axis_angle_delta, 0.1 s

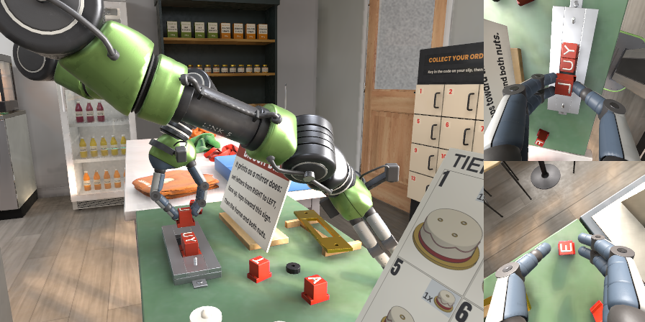R 644 -110 59, 57 -20 -80, -33 -94 0, 41, tips 0 -30 145, 12 29 147, -12 29 147. L 310 78 85, 14 -13 -98, -97 -19 -12, 21, tips 0 19 145, 12 -19 146, -12 -19 146. Base. Camera 344 -605 328, 12 97 -21, 99 -12 -2

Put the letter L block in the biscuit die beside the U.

right position: 0.0 0.0 0.0; gripper: 4.1; thumb: 0.0 0.0 0.0; index: 0.0 0.0 0.0; middle: 0.0 0.0 0.0
left position: 0.1 0.0 -0.1; gripper: 0.7; thumb: 0.0 -0.7 -0.2; index: 0.0 0.6 -0.2; middle: 0.0 0.7 -0.2
base: 0.0 0.0 0.0
